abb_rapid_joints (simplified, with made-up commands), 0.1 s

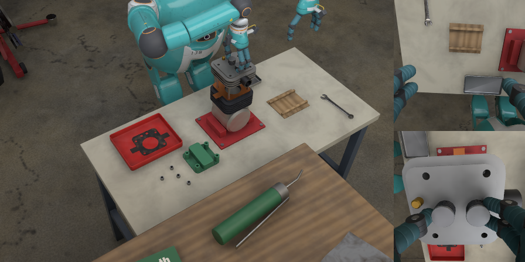R joints 122 53 -68 108 114 -98 86, 404 -52 332, -5 1 -100, 100 -1 -5, 56, tips 0 -38 145, 12 36 147, -12 35 147. L joints 121 85 -72 114 -65 99 -32, 423 249 351, 1 0 -100, -1 -100 0, 103, tips 0 61 145, 12 -60 147, -12 -59 147. Torso joints 421. Base. Camera 1367 -857 1374, -55 37 -75, 56 83 -1
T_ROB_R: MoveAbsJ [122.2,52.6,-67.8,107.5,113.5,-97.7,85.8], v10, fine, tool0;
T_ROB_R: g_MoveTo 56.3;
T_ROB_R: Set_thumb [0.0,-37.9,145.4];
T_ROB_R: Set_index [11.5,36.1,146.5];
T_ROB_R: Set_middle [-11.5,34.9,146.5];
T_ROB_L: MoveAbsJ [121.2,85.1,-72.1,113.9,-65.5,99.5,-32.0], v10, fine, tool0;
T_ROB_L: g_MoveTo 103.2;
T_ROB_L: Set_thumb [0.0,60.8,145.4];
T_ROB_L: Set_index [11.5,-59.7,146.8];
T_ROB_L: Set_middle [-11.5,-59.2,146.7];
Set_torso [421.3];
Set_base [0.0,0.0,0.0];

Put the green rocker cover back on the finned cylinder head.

T_ROB_R: MoveAbsJ [121.9,52.6,-67.8,107.8,113.5,-97.5,86.0], v20, fine, tool0;
T_ROB_R: g_MoveTo 41.5;
T_ROB_R: Set_thumb [0.0,-10.9,138.9];
T_ROB_R: Set_index [11.5,12.1,139.5];
T_ROB_R: Set_middle [-11.5,13.8,141.6];
T_ROB_L: MoveAbsJ [121.2,85.2,-72.1,114.1,-65.5,99.4,-31.9], v10, fine, tool0;
T_ROB_L: Set_thumb [0.0,60.8,145.5];
T_ROB_L: Set_index [11.5,-59.3,146.7];
T_ROB_L: Set_middle [-11.5,-59.1,146.8];
Set_base [-0.1,-0.2,0.0];
